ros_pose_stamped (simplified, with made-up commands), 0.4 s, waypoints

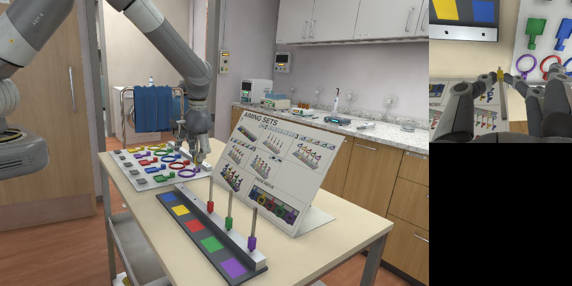R 573 -225 118, 7 5 -100, 26 96 6, 7, tips 0 -17 175, 30 106 171, 0 14 177, -30 94 176. Base. Camera -36 -833 431, 72 63 -29, 67 -74 5
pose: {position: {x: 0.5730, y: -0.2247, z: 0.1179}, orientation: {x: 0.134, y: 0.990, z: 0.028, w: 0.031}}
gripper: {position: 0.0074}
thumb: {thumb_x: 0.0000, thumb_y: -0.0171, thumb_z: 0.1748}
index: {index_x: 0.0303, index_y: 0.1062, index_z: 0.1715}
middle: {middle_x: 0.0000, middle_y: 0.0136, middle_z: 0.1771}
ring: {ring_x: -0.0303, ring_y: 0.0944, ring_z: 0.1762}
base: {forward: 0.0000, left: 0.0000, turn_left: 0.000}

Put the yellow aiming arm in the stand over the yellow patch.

pose: {position: {x: 0.4944, y: -0.3053, z: 0.1062}, orientation: {x: 0.134, y: 0.990, z: 0.033, w: 0.029}}
gripper: {position: 0.0000}
thumb: {thumb_x: 0.0000, thumb_y: 0.0022, thumb_z: 0.1659}
index: {index_x: 0.0303, index_y: 0.1090, index_z: 0.1698}
middle: {middle_x: 0.0000, middle_y: -0.0159, middle_z: 0.1625}
ring: {ring_x: -0.0303, ring_y: 0.0942, ring_z: 0.1763}
base: {forward: 0.0001, left: 0.0000, turn_left: 0.000}
